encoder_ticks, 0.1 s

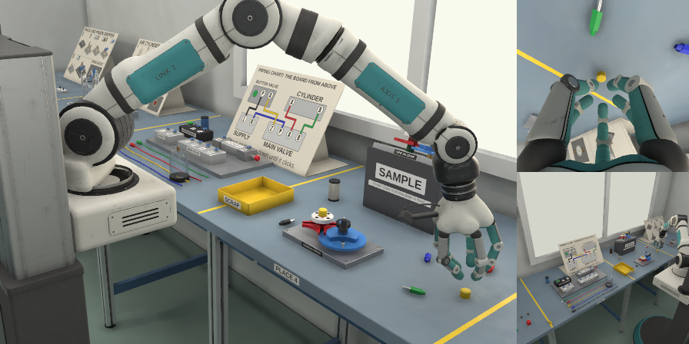R joints 44 48 78 0 40 -32, 568 -483 62, 17 -17 -97, 96 -19 20, 32, tips 0 -24 147, 23 -7 147, 15 20 146, -14 19 146, -24 -8 146. Torso joints 639. Base. Camera -332 -980 590, 58 74 -34, 79 -62 1
2544,2596,2932,2047,2506,1687,32,0,-24,147,23,-7,147,15,20,146,-14,19,146,-24,-8,146,639,0,0,2048

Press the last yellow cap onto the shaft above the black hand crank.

2545,2675,2802,2049,2655,1687,32,0,-24,147,23,-7,146,14,19,146,-14,19,146,-24,-8,146,639,0,0,2048
